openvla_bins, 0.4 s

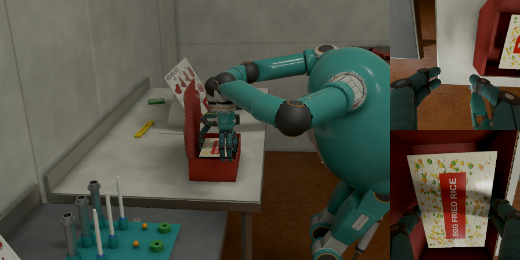R 85 64 1724, 6 93 35, 99 0 -17, 109, tips 0 -65 146, 12 61 146, -12 61 147. L 107 75 1512, 6 94 35, 17 -35 92, 49, tips 0 34 145, 12 -33 146, -12 -32 147. Base. Camera 1548, -5 -93 -35

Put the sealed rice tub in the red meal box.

130 160 140 128 128 128 189 128 128 128 128 128 128 128 128 128 128 128 128 128 128 128 100 128 128 128 128 128 128 128 128 128 128 128 128
